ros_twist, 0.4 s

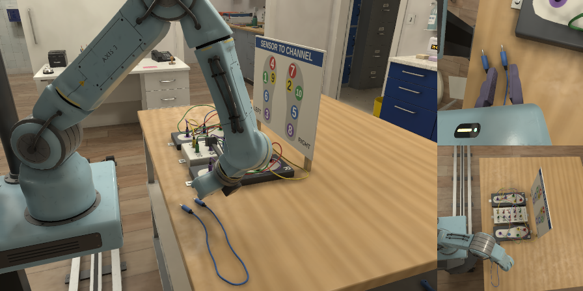R 403 -76 47, -26 55 -79, 91 42 0, 23. Base. Camera 204 -741 480, 29 87 -41, 95 -32 0

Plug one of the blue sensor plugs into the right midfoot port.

twist: {linear: {x: -0.021, y: 0.023, z: -0.046}, angular: {x: 0.65, y: 0.27, z: 0.00}}
gripper: {position: 0.023}
cmd_vel: {linear: {x: 0.000, y: 0.000}, angular: {z: 0.000}}
